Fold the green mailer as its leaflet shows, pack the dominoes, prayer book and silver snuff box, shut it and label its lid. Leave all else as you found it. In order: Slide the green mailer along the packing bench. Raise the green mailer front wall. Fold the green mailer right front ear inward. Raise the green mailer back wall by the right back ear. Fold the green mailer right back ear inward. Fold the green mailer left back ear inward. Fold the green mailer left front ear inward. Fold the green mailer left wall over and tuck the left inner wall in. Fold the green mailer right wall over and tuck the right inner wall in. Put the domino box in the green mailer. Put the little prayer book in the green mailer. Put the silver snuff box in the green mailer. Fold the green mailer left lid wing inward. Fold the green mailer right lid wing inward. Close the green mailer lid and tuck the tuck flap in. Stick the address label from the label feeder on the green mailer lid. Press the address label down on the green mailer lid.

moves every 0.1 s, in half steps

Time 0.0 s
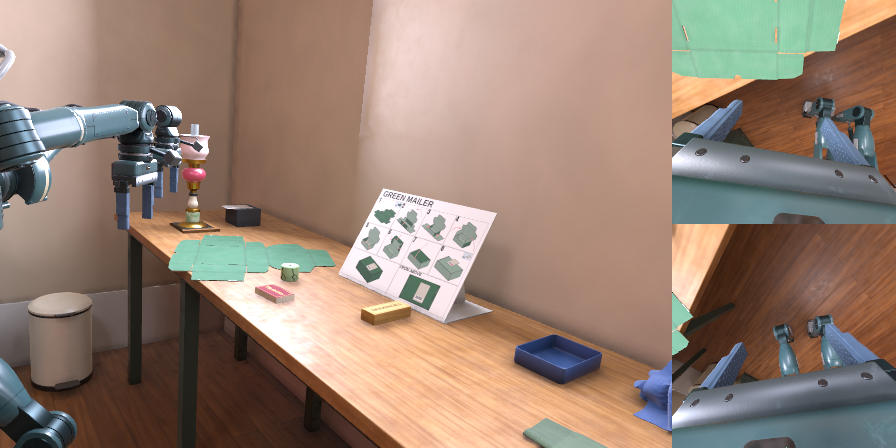C510 R400554510500600500498500400110e380510438 L382554611501600500498500400110e308510623

hold
R500494500 L500494500
R500480500e500482500 L500480500e500482500
R500464500e500464500 L500464500e500464500
R500452500e500454500 L500452500e500454500
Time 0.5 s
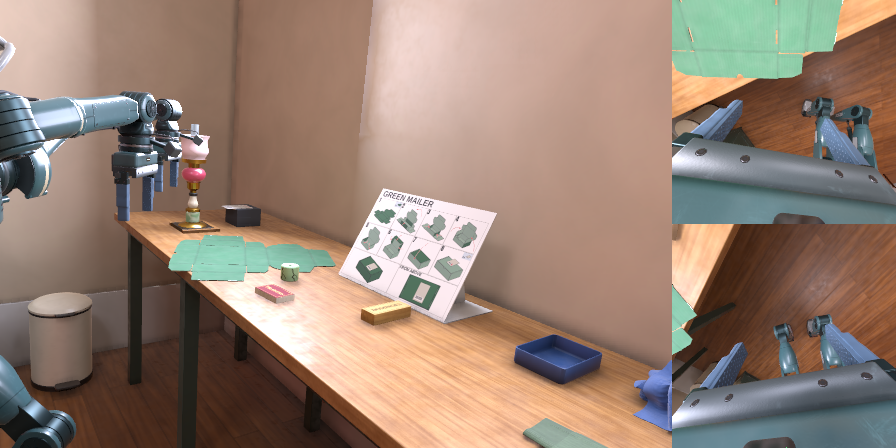C510 R400550510500600500498500400110e380507438 L382549611501600500498500400110e308506622

R500454500e500454500 L500454500e500454500
R500462500e500458500 L500462500e499458501
R500478500e501472499 L500478500e499472501
hold
R500500500
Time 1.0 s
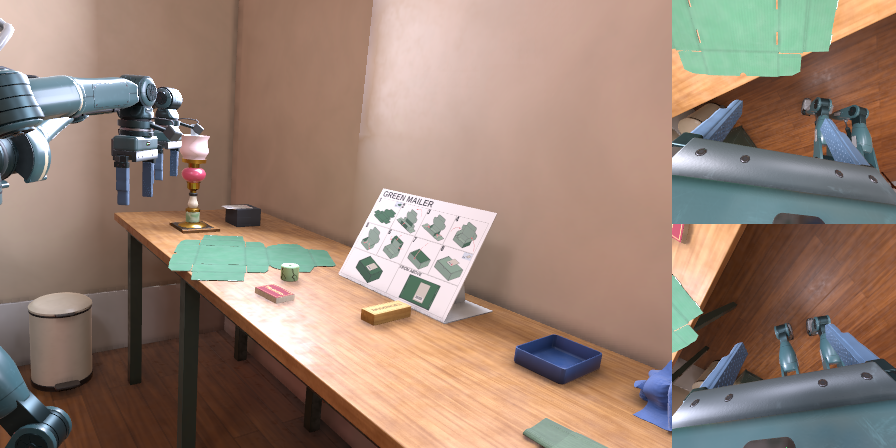C510 R400542510500600500498500400110e380498438 L381542611501600500498500400110e308498623

hold
hold
hold
B501501503
B504504510
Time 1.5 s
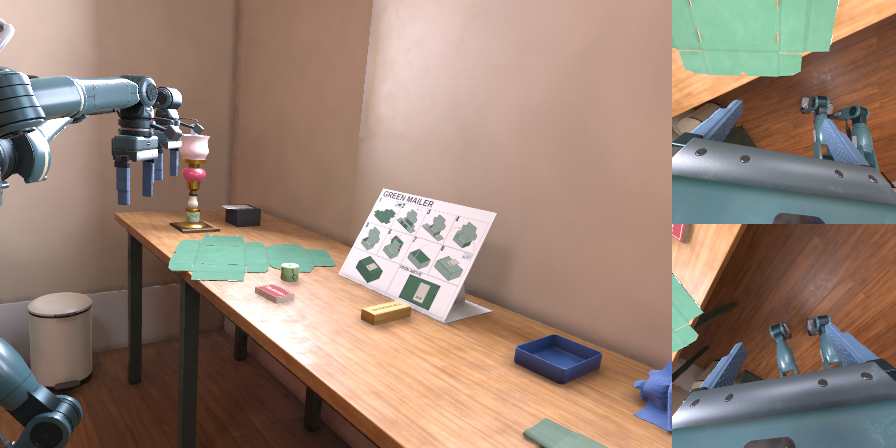C510 R400542510500600500498500400110e380498439 L381541611501600500498500400110e307498623

B507510521
B511515534
B515520545
B519524555
B521528562
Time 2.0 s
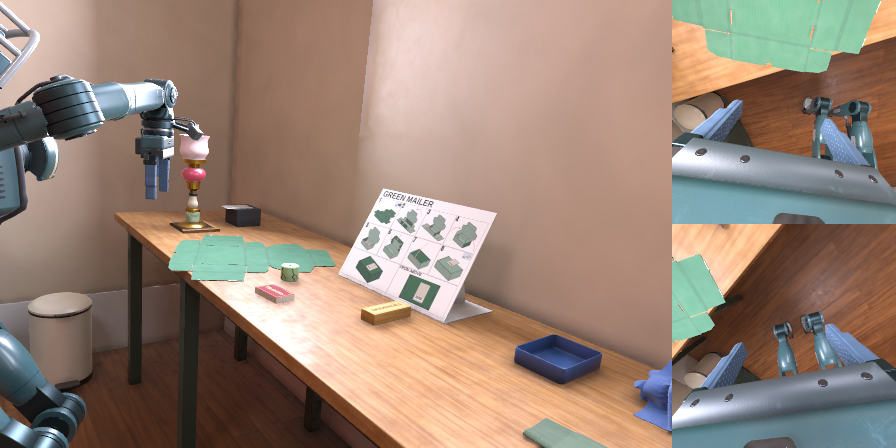C510 R403542536500600500513500401110e393498459 L369541633501600501514501401110e297498631

B522531569
B524534574
B525536579
B526537581
B525536580
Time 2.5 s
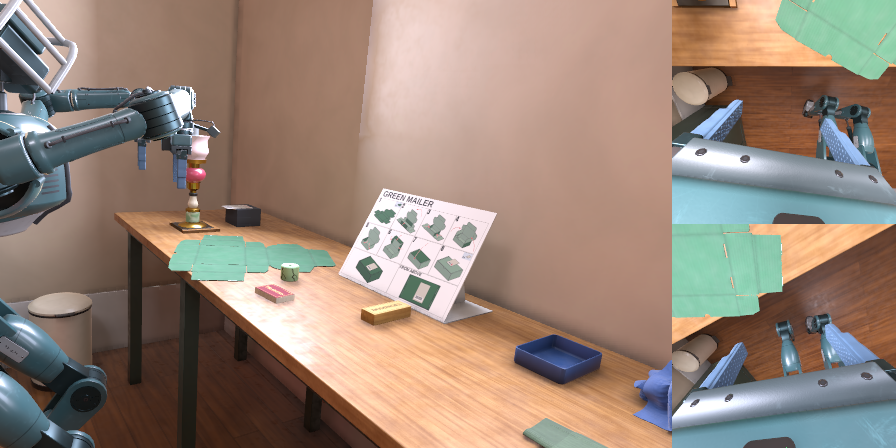C510 R399542584500600500541500409110e411498505 L340542667501600501541500409110e271498645

B525535577
B524533574
B522531568
B520528563
B517524554
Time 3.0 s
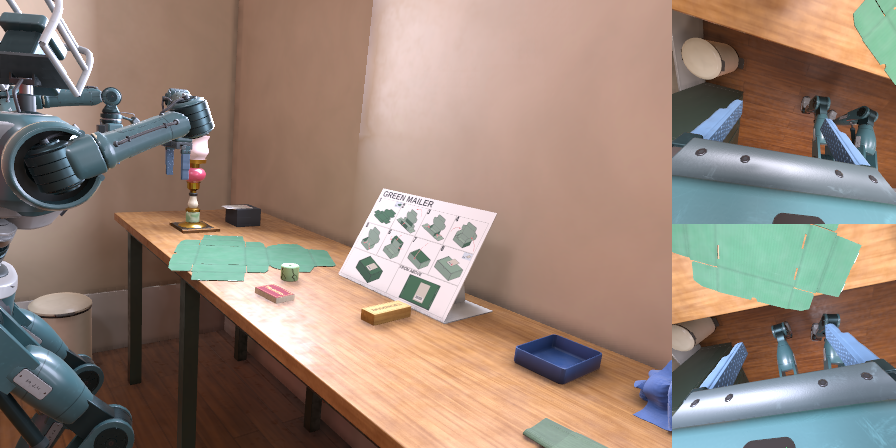C510 R384542624500600500563500422110e415498553 L305542690501600501563500422110e243498651

B515520545
B512515534
B508510522
B504505511
hold
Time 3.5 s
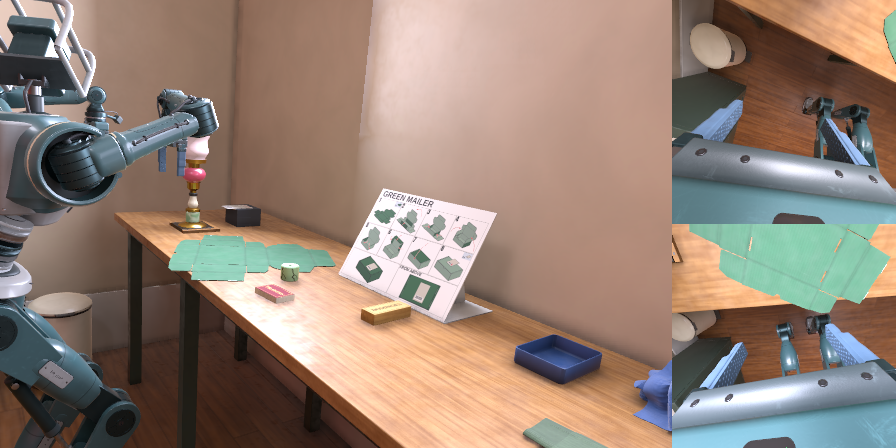C510 R376542638500600500570500428110e413498573 L291542696500600501570500429110e231498651

hold
hold
hold
R502512490500500500460 L500522497500502500474
R505526479501500499460 L502548490500506500500
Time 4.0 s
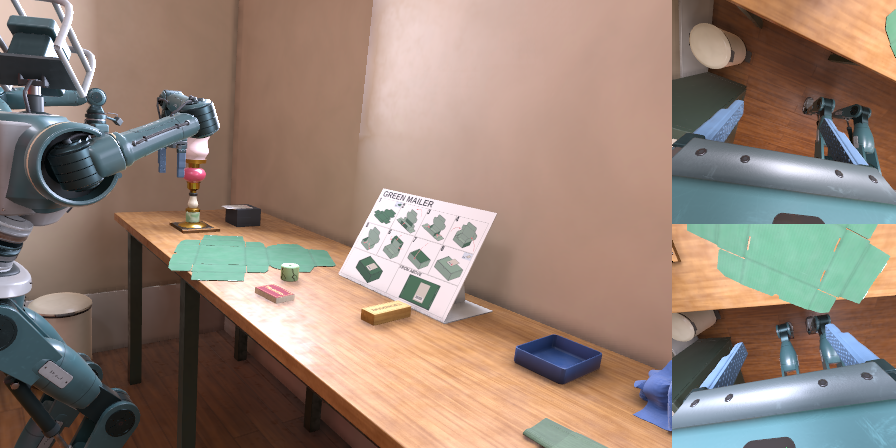C510 R376543636500600500569500428110e414498572 L292543695500600501570500428107e231498651

R509538472501500499460 L503578486500508500500
R510546465503500497460 L503600483500510500500
R512554458503500497461 L503608483500512500500
R512558455 L504606482500512500500
R511560453501500499500 L514598480500512500500
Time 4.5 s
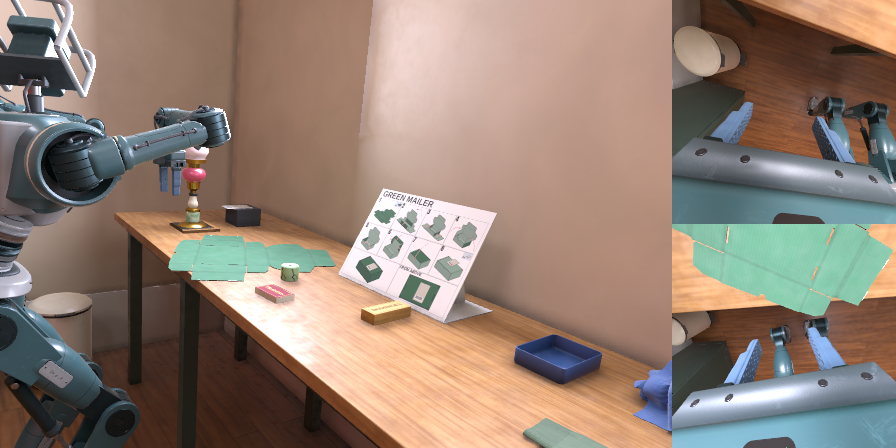C510 R379555627502600503569501428066e423503565 L292568691500600501563501422084e228507652

R512560455503500497500 L526588481500510500500
R512562452503500497500 L543574481500510500500
R513560454501500496500 L558556480500512500500
R512554458 L570538483500512500500
R509550461501500499500e519514473 L574526484500510500500e553656537
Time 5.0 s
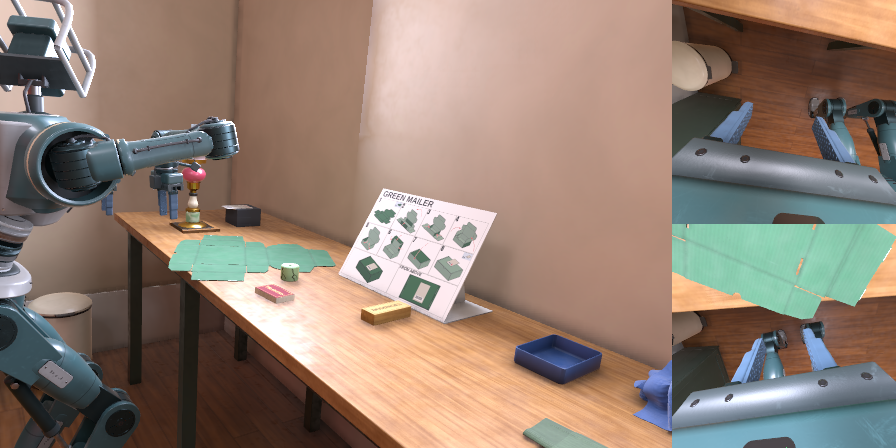C510 R382571615505600505569500428054e430510557 L304586686500600500554500416084e234530662

R509550461501500499500 L584516486501508499500e577636534
R512554458503500497500 L598512483501510499500e594606534
R512558455503500497500 L608514479500512500500e606570537
R511560453503500497500 L611514479500512500500e606532537
R511560453503500497500 L609514477500512500500e601510532
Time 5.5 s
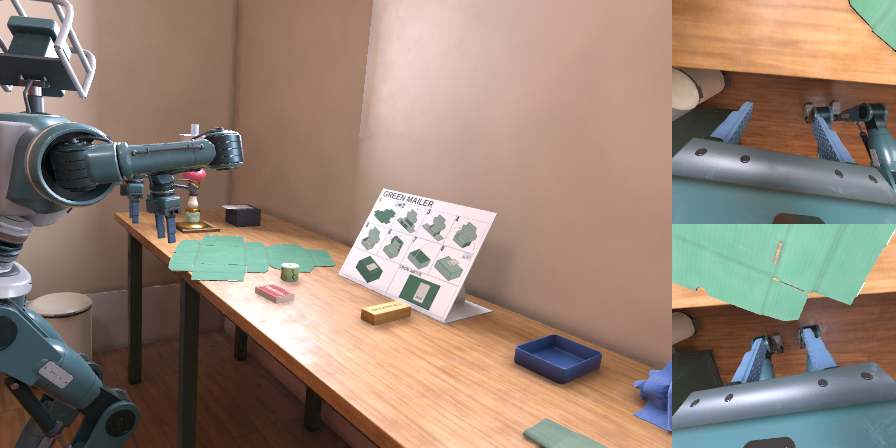C510 R385587602507599507569500428054e435516550 L333591681500600500545500411084e258554671

R512560452503500497500 L608514479500512500500e600504525
R512556455 L608514479500512500500e602504518
R512554458501500499500 L609514480501510499500e603502511
R510546465501500496500 L609512480501510499500e603504503
R507538470 L609512480500512500500e605506493
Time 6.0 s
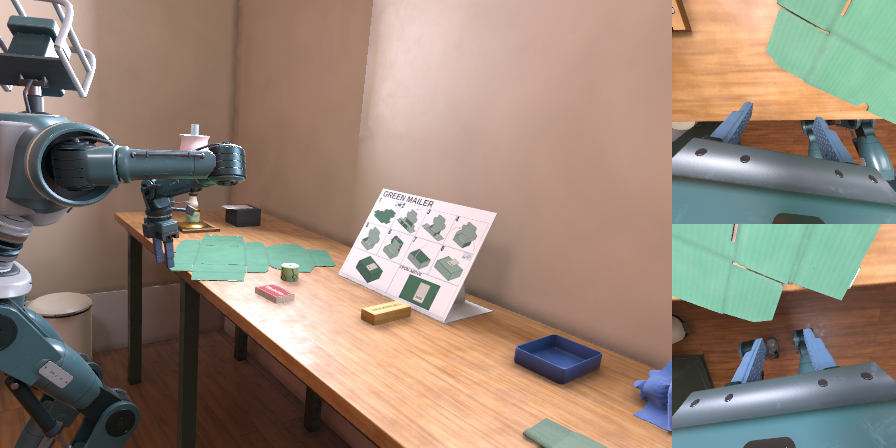C510 R388601591510599509570500428054e438523542 L362594675500600500536501407084e286555675

R505526479 L606514480499512499500
L609514480500512497500
L606514480501512499500
R500500500 L606514480501512499500
L609514480501510499500
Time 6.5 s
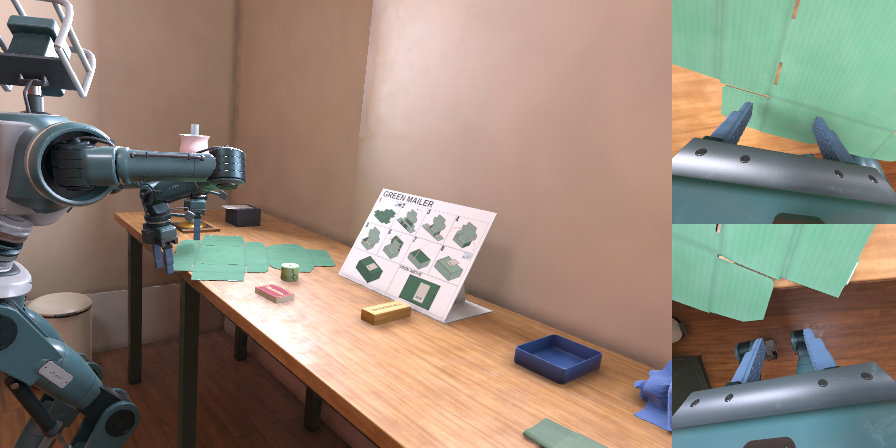C510 R389604589510599509569499428054e439525541 L390598670499600500526500403084e314555669

L609514480499510499500
L599512481499510499500
L577510487501508499500
L551506492501506499500
L523504497
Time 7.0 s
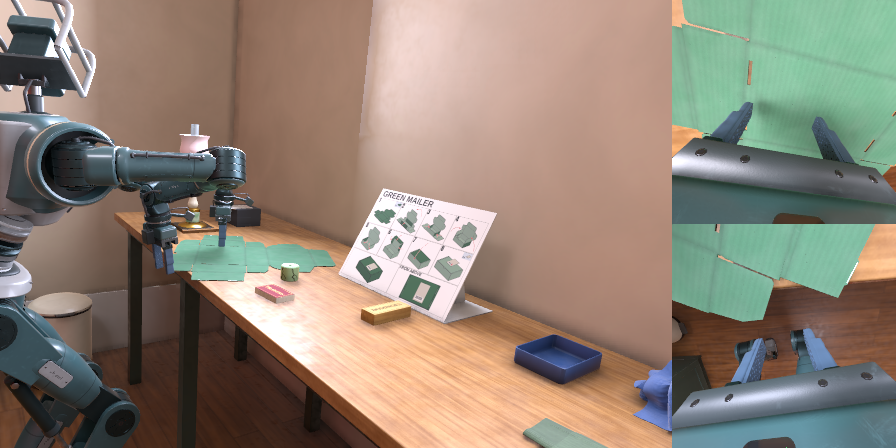C510 R389604589510599509569499428054e439525541 L411601666499600500518500402084e337549655

L506502500
hold
hold
L501516507
L504532513
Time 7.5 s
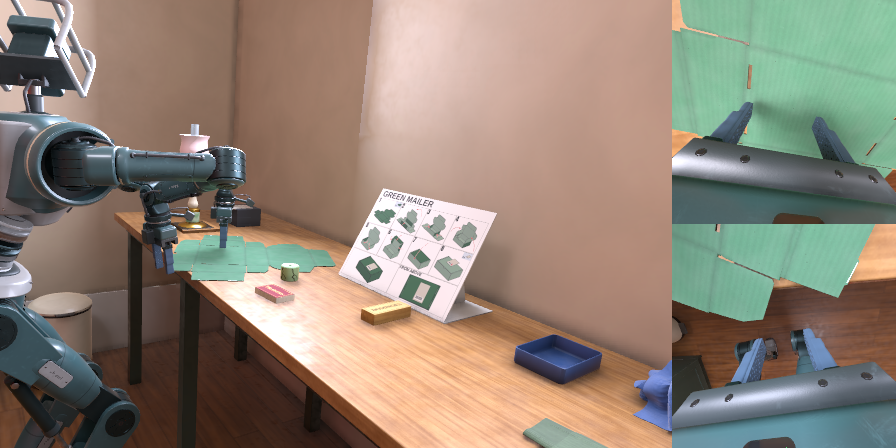C510 R389604589510599509569499428054e439525541 L411602667500600500518500402084e337549654

L503538509
L500532503
L500522500
L499524501500498500500
L493526498500494500500
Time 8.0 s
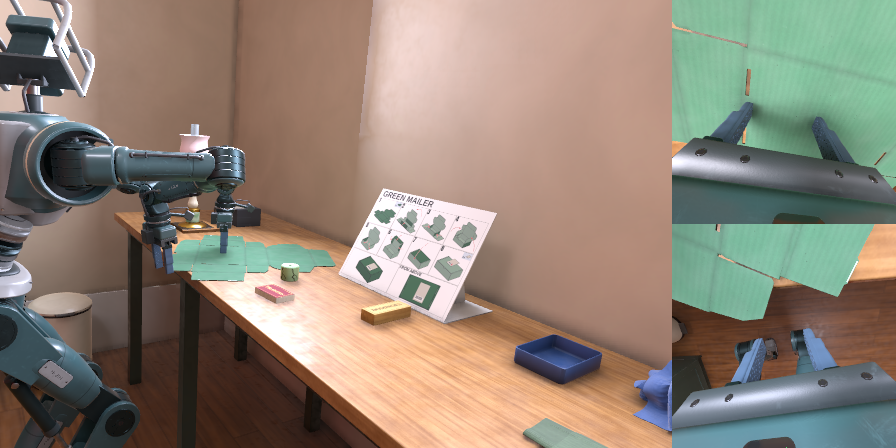C510 R388604589510599509569499428054e439525541 L411607668500600500518500402084e338551653

L485526496501490501500
L473526490500484503500
L462526487500480503500
L456526484500478503500e456528526
L455526485499478504500
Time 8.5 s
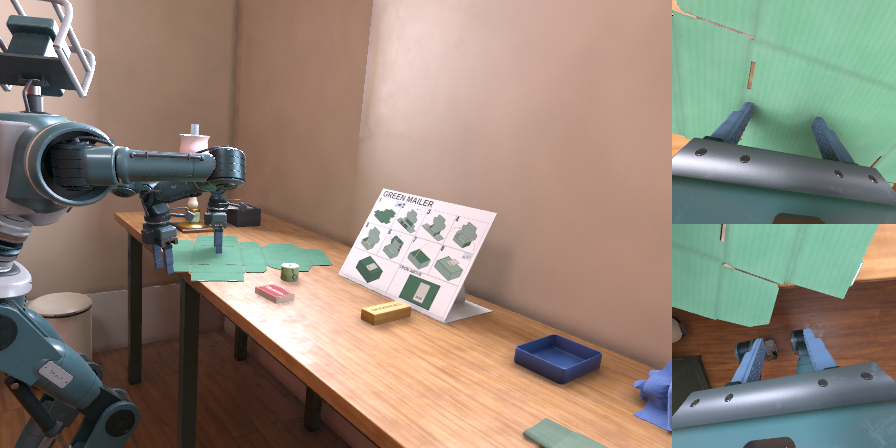C510 R389604589510599509569500428054e439525541 L407607666502600500530500405083e331555658

L456526484500478506500
L459528484500478506500
L461528485499480504500
L459528484497478506500
L459528484497478506500
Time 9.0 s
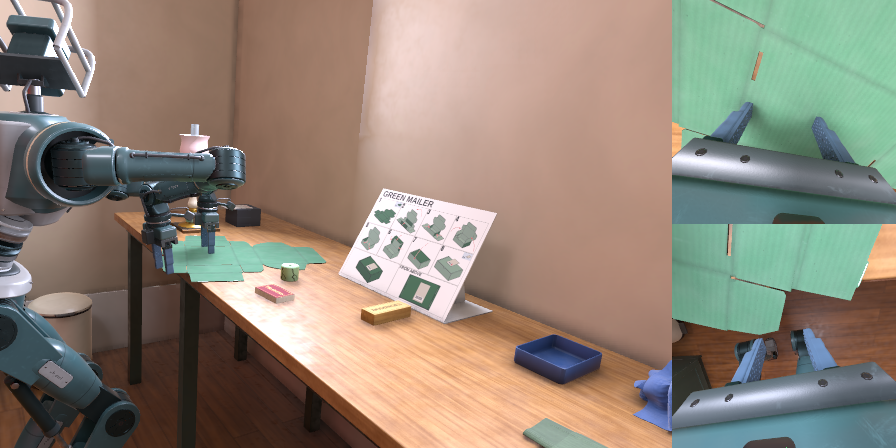C510 R389604589510599509569500428054e439525541 L399607662502600501549500413084e323559662

L461528483497478506500
L459528481497478506500
L459528481497478506500
L461528483497478506500
L459528484497478506500
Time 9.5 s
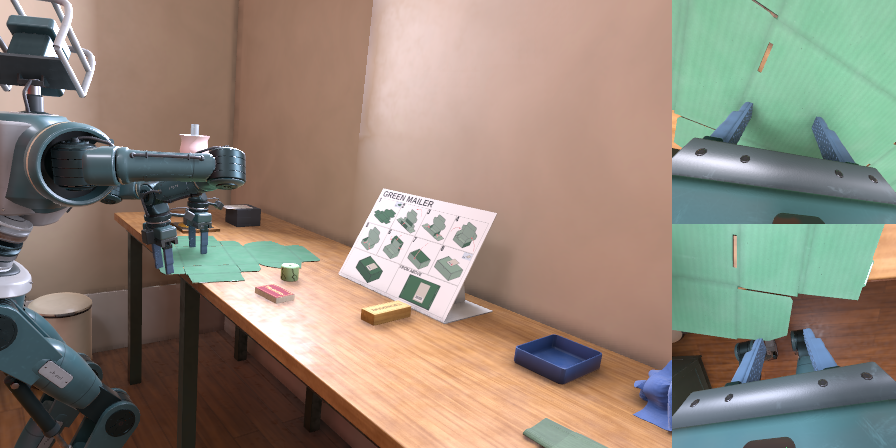C510 R389604589510599509569500428054e439525541 L392607659502600501562500422084e317562663

L465528487497482503500
L472528488497486503500
L486528494
L497528500
hold
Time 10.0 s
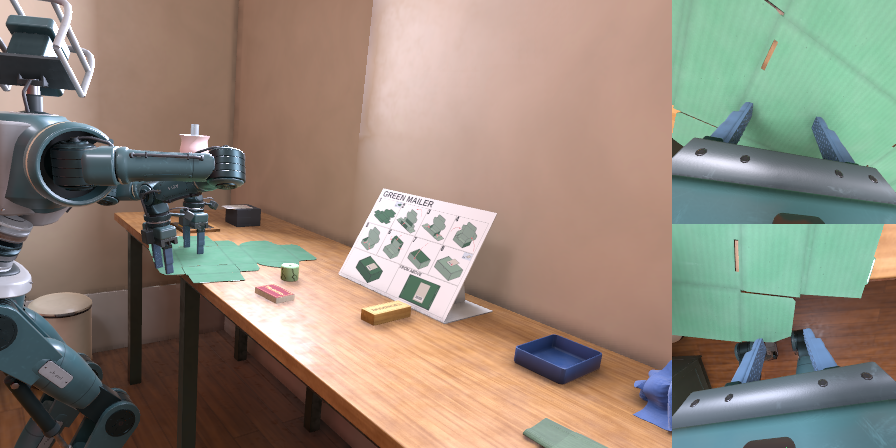C510 R388604589510599509569499428054e439525541 L389607658501600501569500427083e315564664

hold
L499526501
L499526501499496501500
hold
R500502503
R493502507500506503500
R483500511499514504500 L499524501
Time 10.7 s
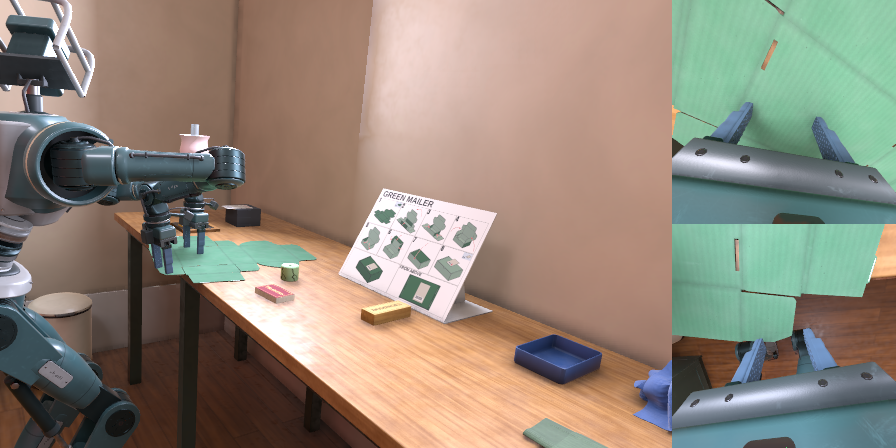C510 R388604589510599509568500427054e439525541 L389607658501600500569500427083e315564664

R470500515496522507500 L499522501
R460502519494526508500 L499520501
R456502521494530508500 L499518501
R459504521494530508500
R470516518496522507500 L499516501
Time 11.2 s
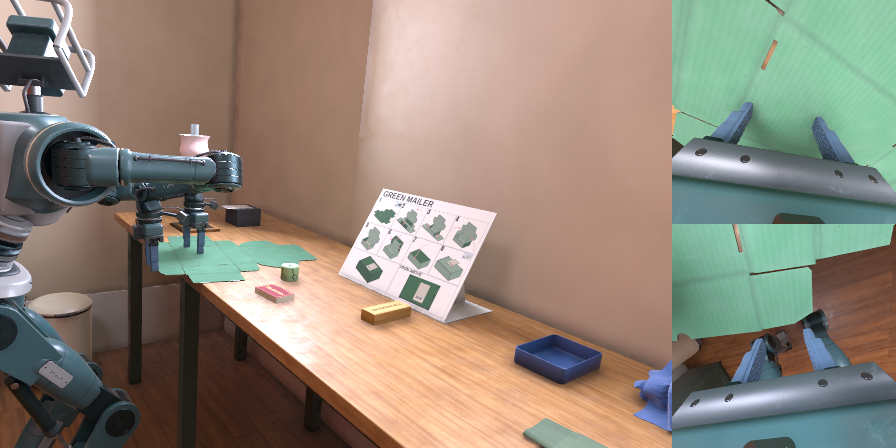C510 R378604594505600503549500413054e435529552 L389607658500600500569500427083e315564664

R483528514497514503500 L499514501
R497532508499506501500 L499512501
R504528504 L499510501
R513518507
R518506507
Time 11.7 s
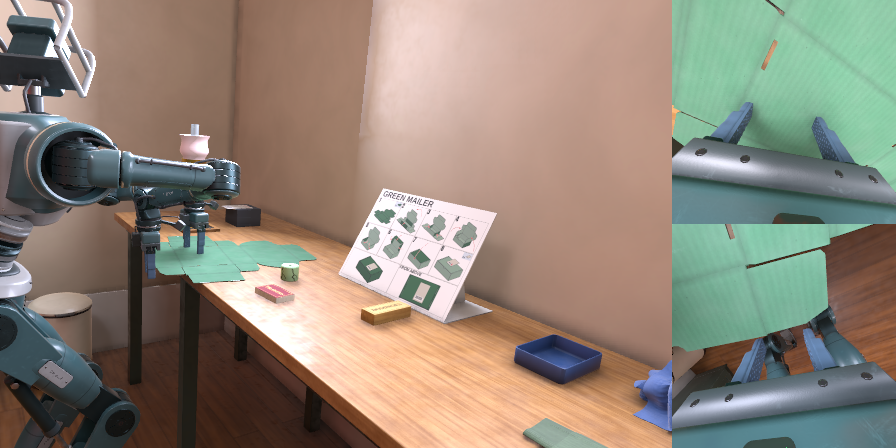C510 R377611596503600501543500410054e434534555 L389607658500600500569500427084e315564664

R524500502500494500500 L497510500500490500500
R528500498500488500500 L496510499500486500500
R530502493500486500500 L493510496499484501500
R530502493500486500500 L492510494499484501500
R528500495500486500500 L492510494499484501500
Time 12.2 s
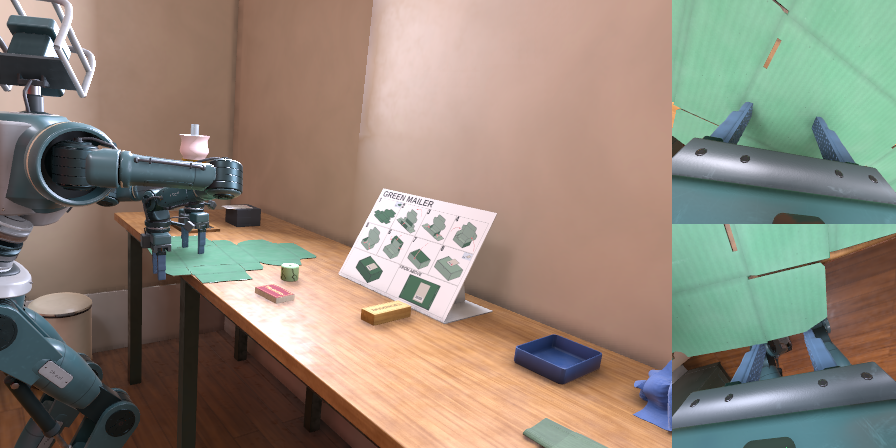C510 R383611595503600502552500414054e436532549 L388607657500600500576500435084e315564664

R528500495500486500500 L492510494500484500500
R527500496500486500500 L492510494500484500500e493504501
R527502496500486500500 L492510494499484501500
R528502498499486499500 L492510494499484501500
R528500498499486499500 L492510494499484501500
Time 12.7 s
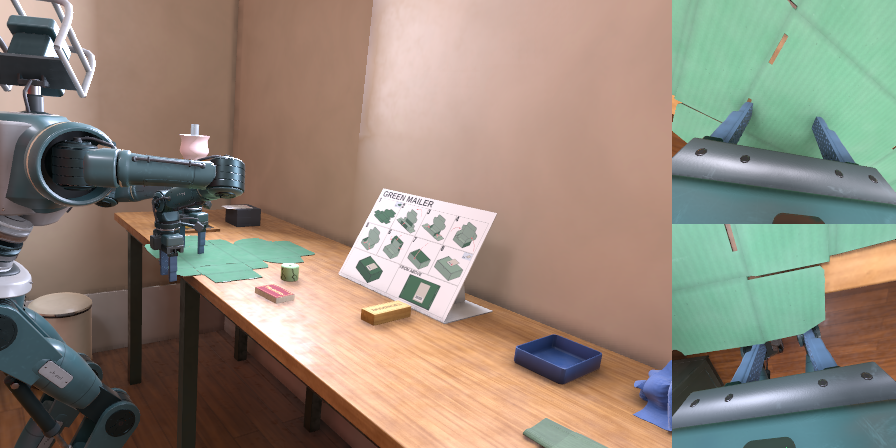C510 R390611594502600502563500422054e438530543 L387607656501600500584500446084e313565664

R527500499501486499500 L492510494499484501500
R525500498501486499500 L493510496499484501500
R516502499500492500500
R507502502
L497510497
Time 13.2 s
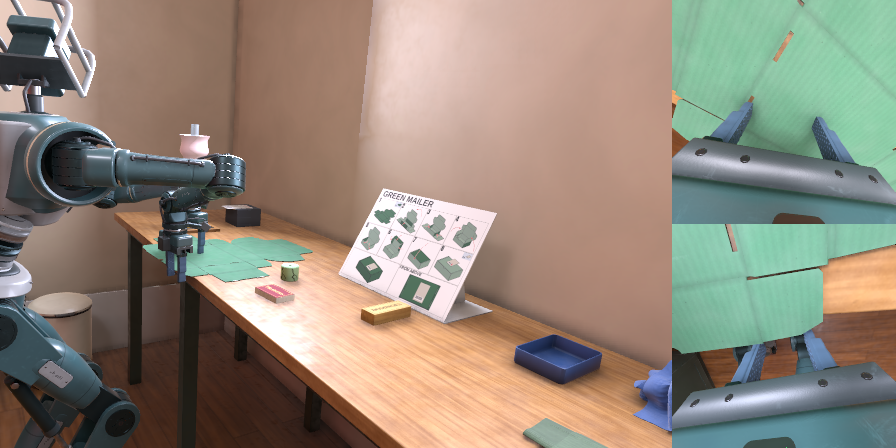C510 R395610594502600503570500428054e439529539 L386607656500600500589500454084e313566663

hold
L497508497500502500500
L500498500499514501500
L504490504499528501500
L511488511500534500500
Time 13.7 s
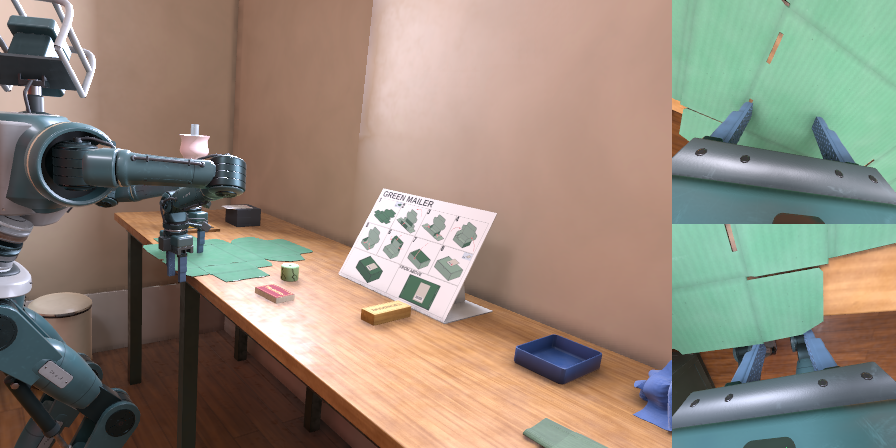C510 R395611594502600502569500428054e439529539 L387605656500600500582500442084e314565664

L518494516500536500500
L521500519500536500500
L521504519500534500500
L513514513500520500500
L504522504
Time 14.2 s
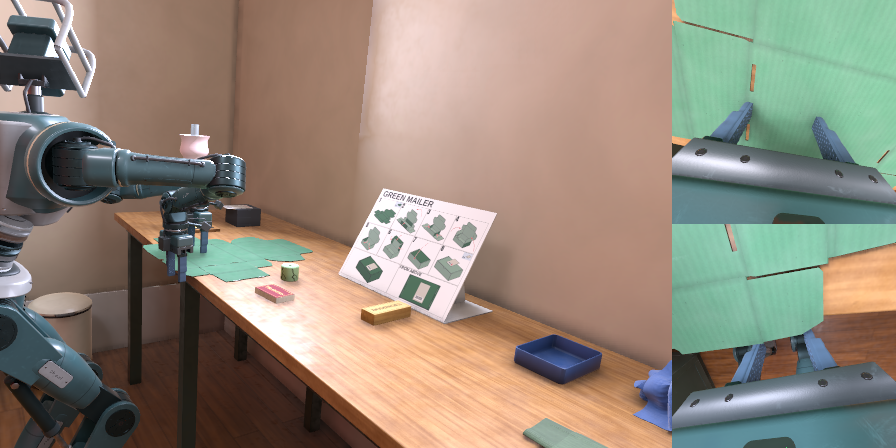C510 R395611594503600502569500428054e439529539 L391607660500600500565500424084e317562664

L500524500
L499526499500500500500
L493528496500498500500
L487528493499494501500
L480528488499490501500
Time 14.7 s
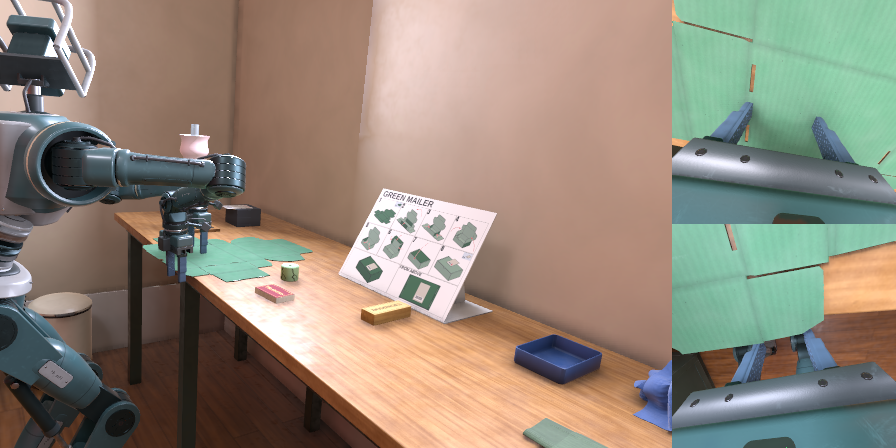C510 R395611594503600503569500428054e439529539 L391607660501600501565500424084e316562664

R500500500 L475528486497488503500
L473528487497488503500
L478528488497490503500
hold
L489528494
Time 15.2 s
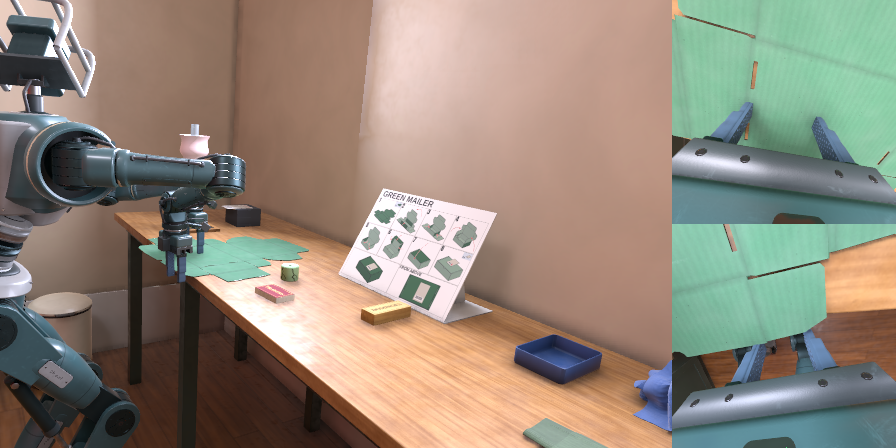C510 R395611594502600502569500428053e439529539 L388607658502600502570500428084e314564664

L490528496496496504500
hold
hold
R500504503504500496500 L494532500499500504500
R500508506509500489500 L497536503500504506500
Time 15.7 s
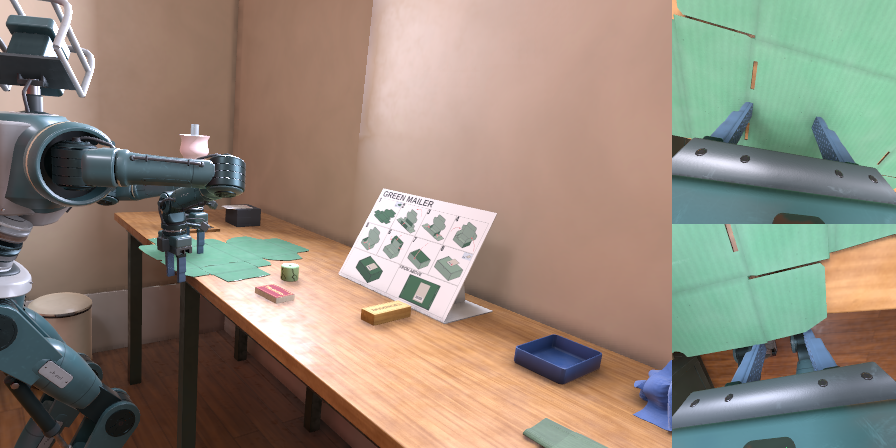C510 R395611594504600504570500428053e439529539 L388607658501600501570500428084e314564664

R497514506514502483500
R497518506520502480500
R497518506521502479500e496514515
R496516507520502478500e494518523
R497514506516502482500e491520523
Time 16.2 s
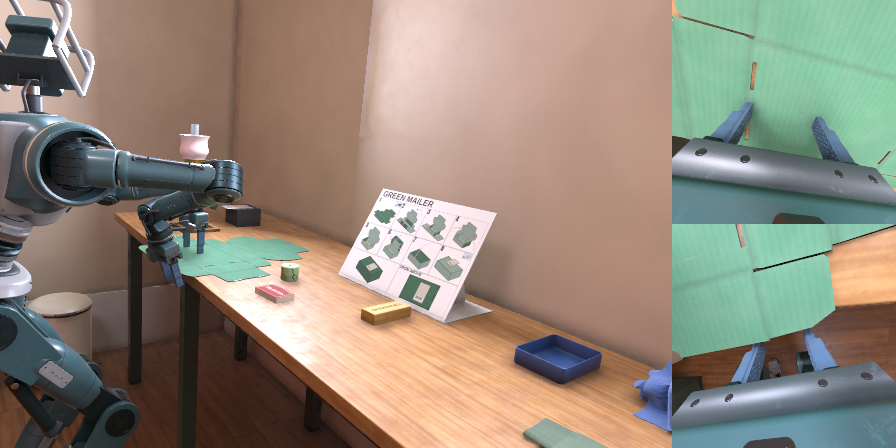C510 R394615595524595521568499427054e438533543 L388607658500600500569500428083e315564664

R500510506513500487500e494514514
R504502507
R507498507501500499500
R510490510
R510484510
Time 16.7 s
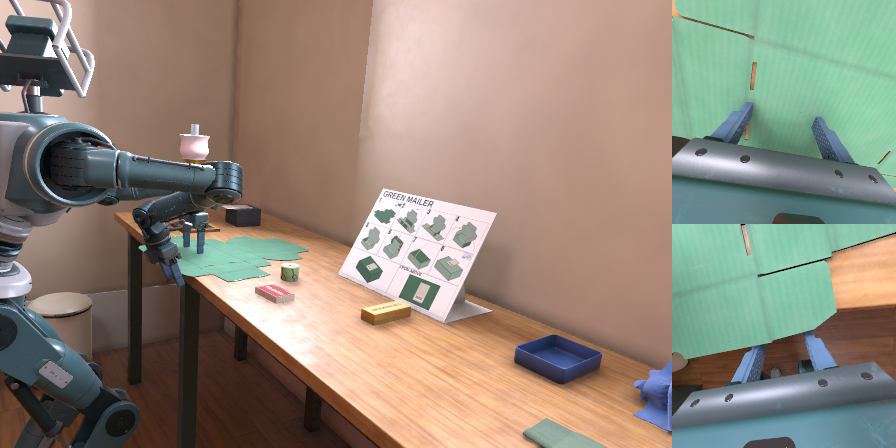C510 R395614596528592526568500427054e437534545 L388607658500600500569500428083e315564664

R508478509
R506470506
R508458509
R513450513
R521448519
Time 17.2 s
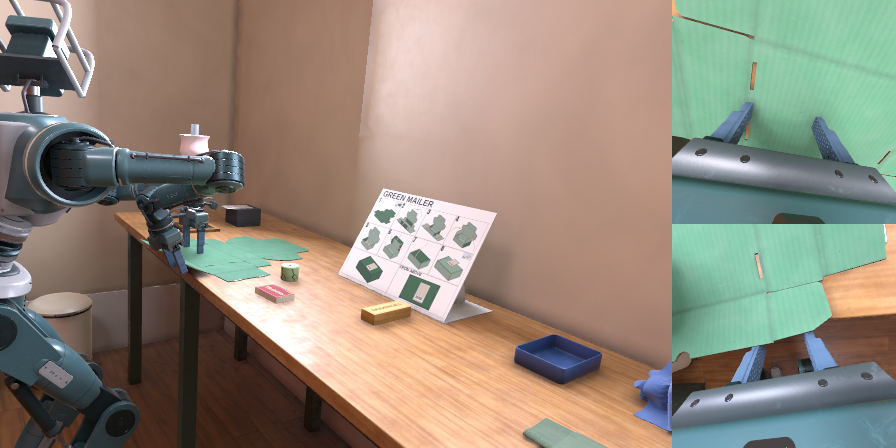C510 R396604598528593525568500427054e438528543 L388607658500600500569500428083e315564664

R528450526
R536456534
R541466539499502501500
R543476542494502506500
R545488543491500511500
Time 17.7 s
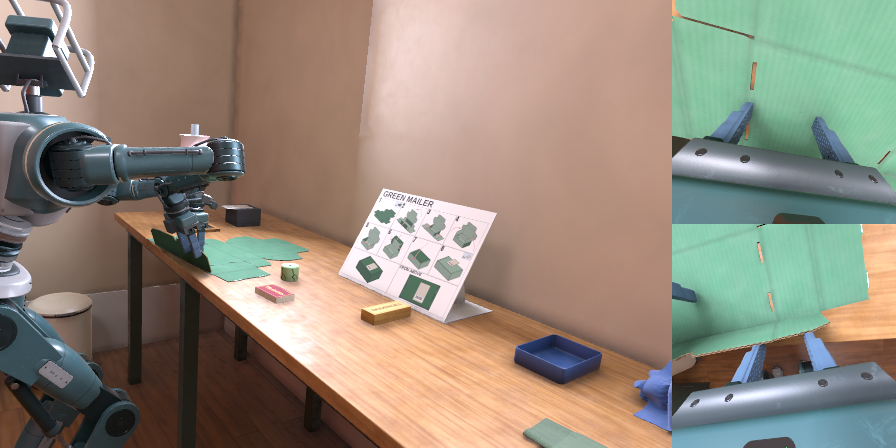C510 R405595606525594522568500427054e439520540 L388607658500600500569500428083e315564664

R548500543489500514500
R546508542487502513500
R538516536490502510500
R528518526493502507500
R517514514
